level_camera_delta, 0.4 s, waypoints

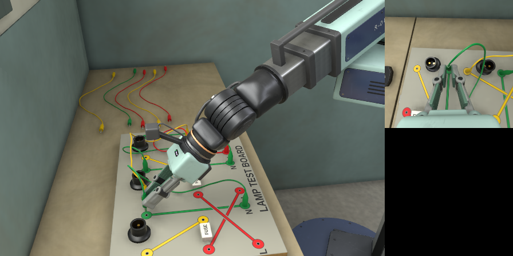R -90 481 510, -67 73 -14, -21 0 98, 11. Base. Camera 528, -1 53 85, 100 2 0

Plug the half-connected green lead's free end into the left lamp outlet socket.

R500505500500500500489
